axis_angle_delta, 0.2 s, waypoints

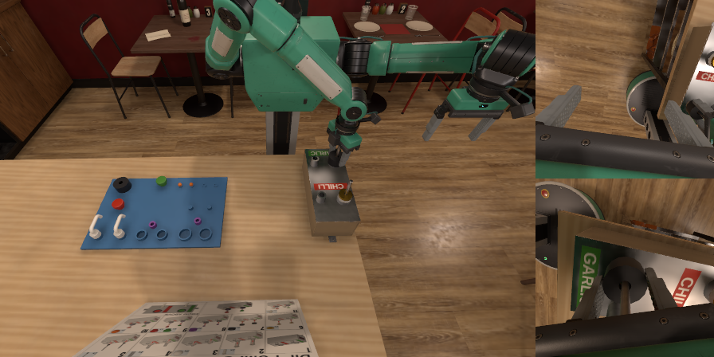R 406 163 136, 0 0 -100, 91 42 0, 53. L 500 401 317, 0 0 -100, 0 -100 0, 110. Base. Camera 987 -63 758, -62 -1 -79, -1 100 -1

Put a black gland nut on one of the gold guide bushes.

right position: 0.1 -0.1 -0.3; rotation: -0.92 0.18 0.35 0.6; gripper: 4.3
left position: 0.1 0.0 0.0; rotation: 0.61 0.79 0.09 0.1
base: 0.0 0.0 0.0
